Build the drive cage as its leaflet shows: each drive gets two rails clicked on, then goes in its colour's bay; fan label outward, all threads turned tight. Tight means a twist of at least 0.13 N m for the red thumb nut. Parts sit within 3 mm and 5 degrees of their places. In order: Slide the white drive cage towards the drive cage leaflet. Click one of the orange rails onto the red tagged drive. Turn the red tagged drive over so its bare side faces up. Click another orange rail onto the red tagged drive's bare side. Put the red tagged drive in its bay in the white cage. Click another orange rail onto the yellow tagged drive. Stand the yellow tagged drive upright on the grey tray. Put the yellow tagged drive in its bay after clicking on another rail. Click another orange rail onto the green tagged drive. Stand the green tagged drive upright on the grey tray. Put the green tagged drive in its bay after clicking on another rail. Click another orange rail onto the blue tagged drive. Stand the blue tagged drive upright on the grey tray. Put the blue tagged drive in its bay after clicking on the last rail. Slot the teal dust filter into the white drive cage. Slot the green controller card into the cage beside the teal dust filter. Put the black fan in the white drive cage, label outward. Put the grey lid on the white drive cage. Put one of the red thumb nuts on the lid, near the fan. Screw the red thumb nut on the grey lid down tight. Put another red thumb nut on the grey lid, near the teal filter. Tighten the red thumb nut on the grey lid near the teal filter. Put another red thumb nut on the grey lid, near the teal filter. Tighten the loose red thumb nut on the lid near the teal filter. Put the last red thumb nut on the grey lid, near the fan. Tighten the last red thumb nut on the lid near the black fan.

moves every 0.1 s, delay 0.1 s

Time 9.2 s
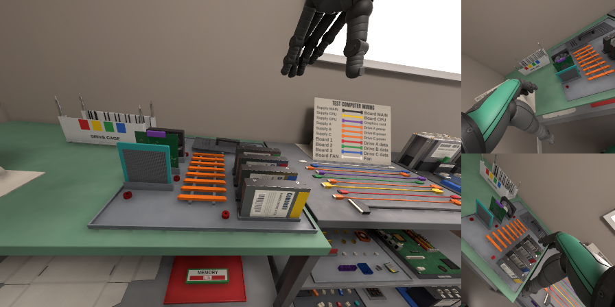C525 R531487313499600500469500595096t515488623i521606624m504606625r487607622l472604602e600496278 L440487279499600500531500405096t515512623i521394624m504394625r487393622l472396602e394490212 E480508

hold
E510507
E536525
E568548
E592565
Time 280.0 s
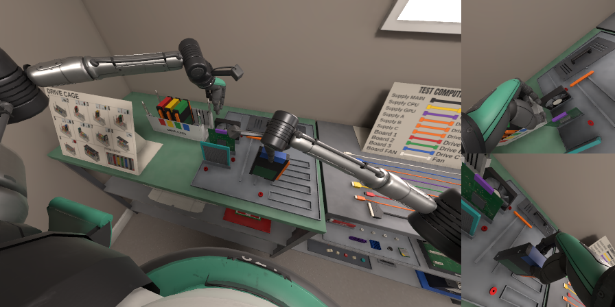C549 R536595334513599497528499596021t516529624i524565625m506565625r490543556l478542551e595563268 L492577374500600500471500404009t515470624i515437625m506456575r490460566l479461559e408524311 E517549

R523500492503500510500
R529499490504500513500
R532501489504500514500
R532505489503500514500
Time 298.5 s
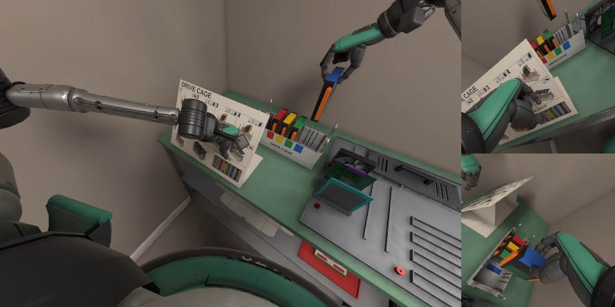C549 R581549372510599510423501564020t515529624i524564625m506564625r490543556l478542551e598532277 L501591333501600500447500415009t515470624i515437625m507456575r490459566l478461559e403524307 E517549

hold
hold
hold
R496497500
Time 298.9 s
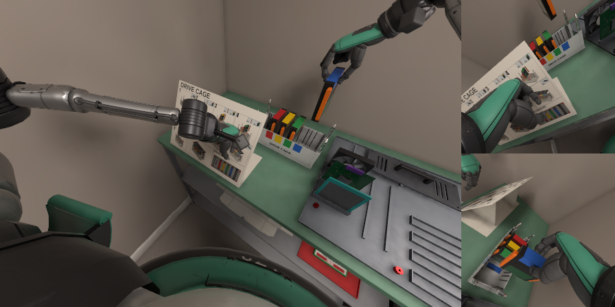C549 R581549372509599510423500564020t515529624i524564625m506564625r490543556l478542551e597532277 L500591333500600500447500415009t515470624i515437625m507456575r490459566l478461559e402524308 E517549

hold
hold
hold
hold
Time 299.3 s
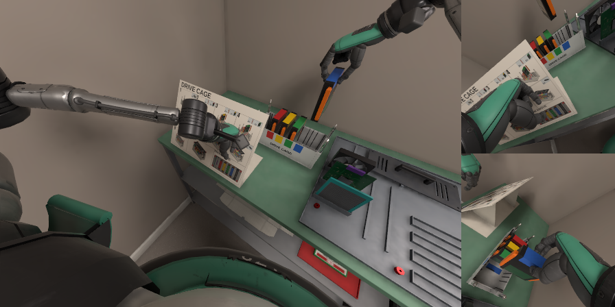C549 R581549372509599510423500564020t515529624i524564625m506564625r490543556l478542551e597532277 L500591333500600500447500415009t515470624i515437625m507456575r490459566l478461559e402524308 E517549

R497504493500500503500i498490497m500488494
R494512488500500506500
R495521489500500505500
R497526493501500503500
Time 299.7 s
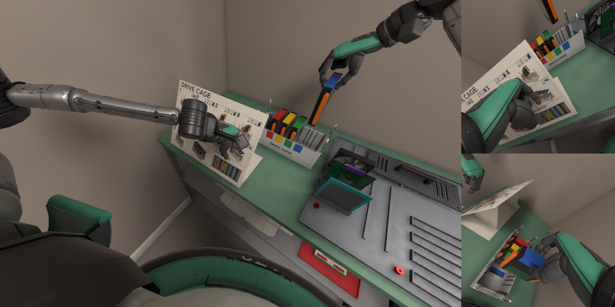C549 R580553369504599510424496564020t515529624i523564625m507564625r490543556l478542551e600536275 L500591333500600500447500415009t515470624i515437625m507456575r490459566l478461559e402524308 E517549

R498529496
R499529499
R499525500500500500500
R499520499
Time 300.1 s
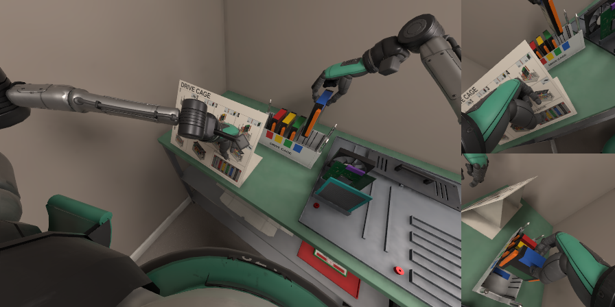C549 R579565368502599511424495564021t515529624i523564625m507564625r490543556l478542551e602544271 L500591333500600500447500415009t515470624i515437625m507456575r490459566l478461559e402524308 E517549

R499510499
hold
hold
R500500499
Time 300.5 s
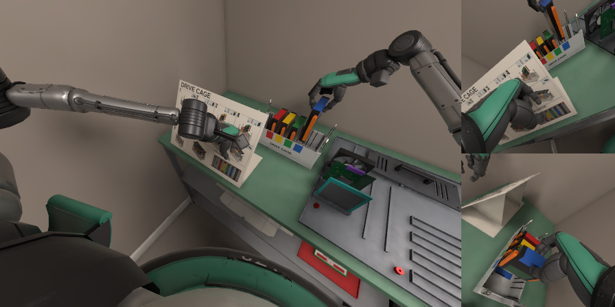C549 R579571369502599511424495564021t515529624i523564625m507564625r490543556l478542551e602547270 L500591333500600500447500415009t515470624i515437625m507456575r490459566l478461559e402524308 E517549

R501503499500500501500
R501505499
R501506499501500501500
R501507500500500501500
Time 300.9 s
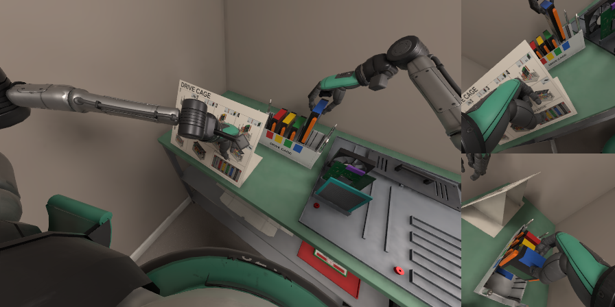C549 R579574368501599511424494564021t515529624i523564625m507564625r490543556l478542551e602548270 L500591333500600500447500415009t515470624i515437625m507456575r490459566l478461559e402524308 E517549

R501508501499500501500
R502508504498500502500
R503508505497500503500
R502507503497500502500
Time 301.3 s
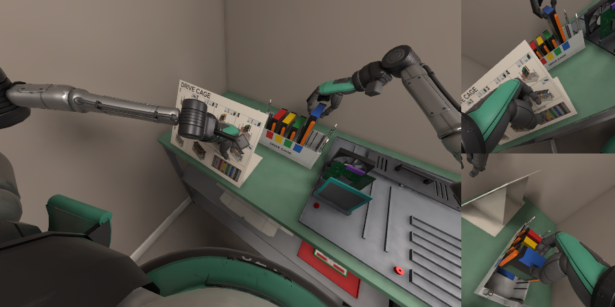C549 R580579370498600508424493565021t515529624i523564625m507564625r490543556l478542551e600549271 L500591333500600500447500415009t515470624i515437625m507456575r490459566l478461559e402524308 E517549

R501506501
R501503500500500500500
hold
hold
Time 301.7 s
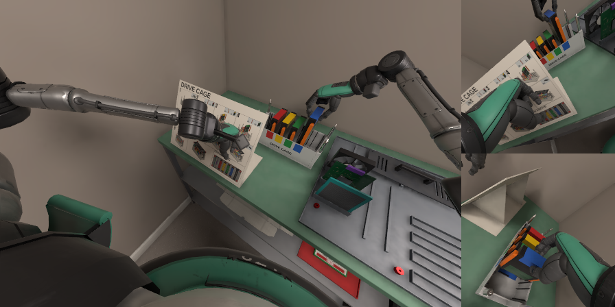C549 R581582370496600506424493565021t515529624i523564625m507564625r490543556l478542551e598549272 L500591333500600500447500415009t515470624i515437625m507456575r490459566l478461559e402524308 E517549

hold
R499503500
R499511500500500500500
R499517500
R500519500
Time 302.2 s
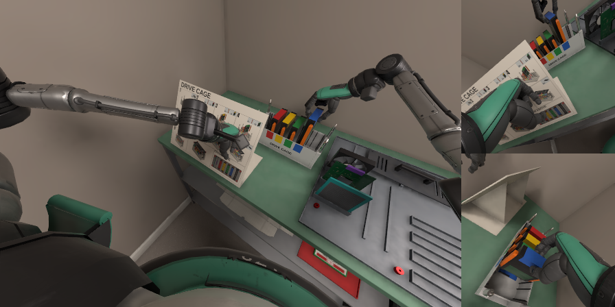C549 R581585371496600506424494565021t515529624i523564625m507564625r490543556l478542551e598550272 L500591333500600500447500415009t515470624i515437625m507456575r490459566l478461559e402524308 E517549

R499516500t502523492i499490497m499488494
R499513499
R499510499
R500507500
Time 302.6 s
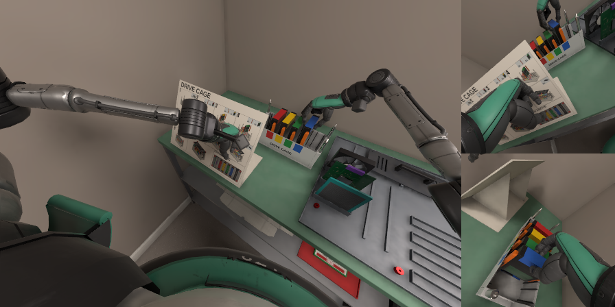C549 R581593371496600505424494565021t516529624i523564625m507564625r490543556l478542551e596553272 L500591333500600500447500415009t515470624i515437625m507456575r490459566l478461559e402524308 E517549

R500502500
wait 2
Rt501518494i499493498m499490495
Rt501514496i499495499m499492497
Rt501512497i500496499m499494497
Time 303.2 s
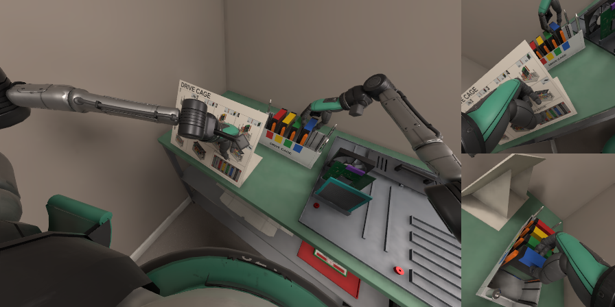C549 R581596371496600506424494565021t516529624i524564625m506564625r490543556l478542551e596554272 L500591333500600500447500415009t515470624i515437625m507456575r490459566l478461559e402524308 E517549

Rt501510497i500497499
Rt500509498i500498500m500495498
Rt500508498m500496498
Ri500499500
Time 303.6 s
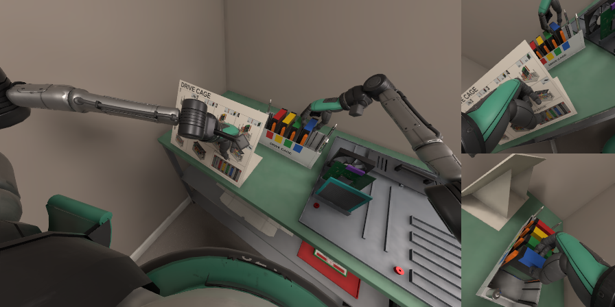C549 R581596371496600506424493565022t516527624i524565625m506564625r490543556l478542551e596554272 L500591333500600500447500415009t515470624i515437625m507456575r490459566l478461559e402524308 E517549

Rt500507498m500497498
Rm500497499r500500501
hold
R499501500t500505499m500498499
Rt500502500i500499500m500499500r500500499
R500500499500501500500t500499500i500501500m500501500
Rt500499500i500502500m500502500
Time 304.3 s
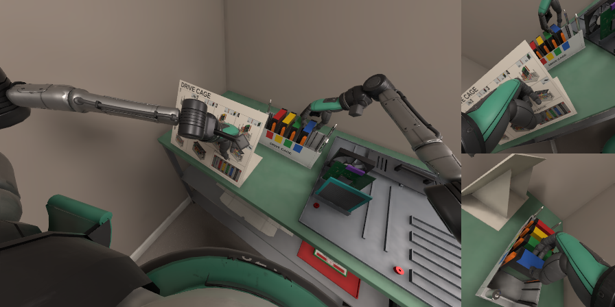C549 R581596371496600506424493565023t515527624i524565625m506564624r490543556l478542551e596554272 L500591333500600500447500415009t515470624i515437625m507456575r490459566l478461559e402524308 E517549

R500501500499499500500t500498500i500503500m500503500
Rt500498500i500503500m500503500
R499499500500500500500t500498500m500504500
R499491500e505495499
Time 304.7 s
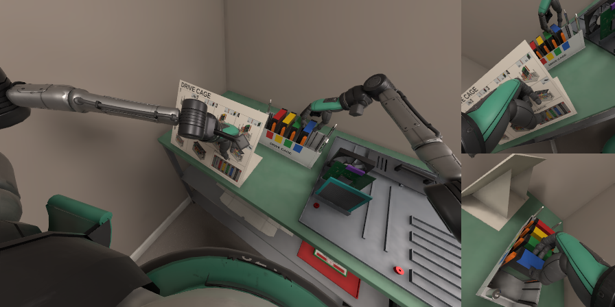C549 R581596371496600506424493565027t515525624i524568625m506566624r490543556l478542551e596554273 L500591333500600500447500415009t515470624i515437625m507456575r490459566l478461559e402524308 E517549

R500481499m500504501
R501472498i500501500m500501501r500500501l500499501
R501469496500503500500t500504500i500497500m500499501r500497510l501498509
R503475486499511500500t500503500i500498500m501500500
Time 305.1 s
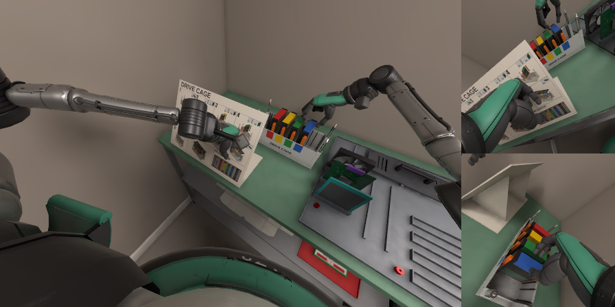C549 R581590371496600506424493565031t515524624i524569625m506569625r490543556l478542551e598551272 L500591333500600500447500415009t515470624i515437625m507456575r490459566l478461559e402524308 E517549

R506484476498519500500t500507498i499496499m500498499r500499506l501499505
R507494469498524500500t500501500i500499500m500499500r500500503l500500502
R506498466498527500500t500503500i500498500m500498500r500501500l500500499
R505500465498528501500t500504500i500498500m500498500r500501498l500500498
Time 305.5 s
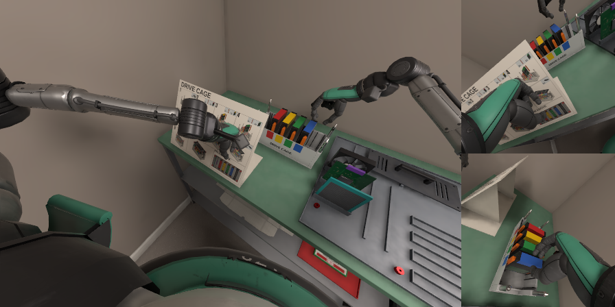C549 R583581362498600505443495582023t515529623i524566625m506568625r490540565l479539559e608553260 L500591333500600500447500415009t515470624i515437625m507456575r490459566l478461559e402524308 E517549

R505500466498527501500t500499500i499500500m500500501r500500501l500500501
R506500466498527500500i500501500m500499500
R506501465498527500500r500500502l500500502
R507504463498527501500
